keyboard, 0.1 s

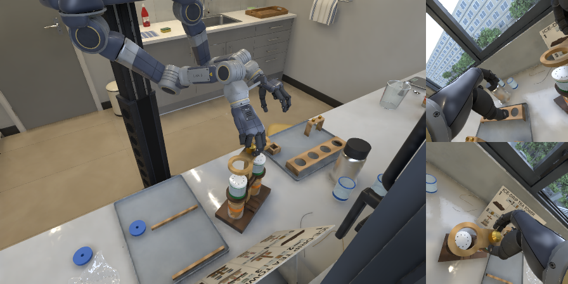R 115 492 565, 0 100 1, 48 1 -88, 41, tips 15 18 125, 24 75 126, 7 74 126, -10 41 61, -22 40 55. L 236 488 782, 32 90 -28, -68 43 60, 72, tips 15 -3 125, 24 -90 125, 6 -90 125, -10 -40 66, -22 -39 59. Base. Camera 800, -1 64 77, 100 1 0

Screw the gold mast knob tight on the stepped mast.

R> f1 q11 x1
